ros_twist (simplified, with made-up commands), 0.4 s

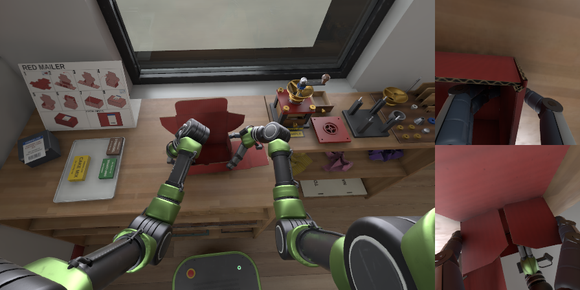R 562 -97 42, -11 75 -65, -98 4 21, 126, tips 0 -81 141, 12 81 143, -12 88 137. L 531 98 21, 2 2 -100, 0 100 2, 15, tips 0 15 144, 12 -18 143, -12 -17 144. Base. Camera 102 -7 819, 54 -6 -84, -10 -99 0

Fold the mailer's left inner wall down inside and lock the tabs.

right_twist: {linear: {x: 0.000, y: 0.000, z: 0.000}, angular: {x: 0.00, y: 0.00, z: 0.00}}
right_gripper: {position: 0.126}
right_thumb: {thumb_x: 0.000, thumb_y: 0.000, thumb_z: 0.000}
right_index: {index_x: 0.000, index_y: 0.000, index_z: 0.000}
right_middle: {middle_x: 0.000, middle_y: 0.000, middle_z: 0.000}
left_twist: {linear: {x: -0.002, y: 0.005, z: -0.003}, angular: {x: -0.30, y: -0.04, z: 0.06}}
left_gripper: {position: 0.000}
left_thumb: {thumb_x: 0.000, thumb_y: 0.000, thumb_z: 0.000}
left_index: {index_x: 0.000, index_y: 0.000, index_z: 0.000}
left_middle: {middle_x: 0.000, middle_y: 0.000, middle_z: 0.000}
cmd_vel: {linear: {x: 0.000, y: 0.000}, angular: {z: 0.000}}
